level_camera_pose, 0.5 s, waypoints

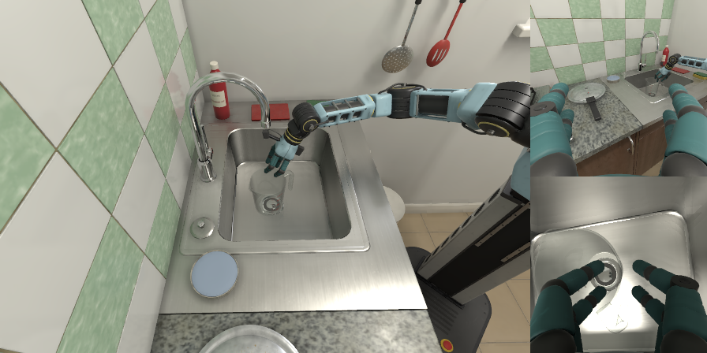R 11 704 628, -44 89 -7, 10 12 99, 31, tips 18 -24 131, 19 24 131, -19 24 131, -19 -24 131. L 505 384 -16, -89 10 45, 45 5 89, 112, tips 19 66 131, 19 -66 131, -19 -66 131, -19 66 131. Camera 1582, -2 77 64, 100 2 0
R503676407456589493510512599031t500500500i500500500m500500500r500500500 L626596246411510545545505589112t500500500i500500500m500500500r500500500

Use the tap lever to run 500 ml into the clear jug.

R473638410426567491491504600032m500501500
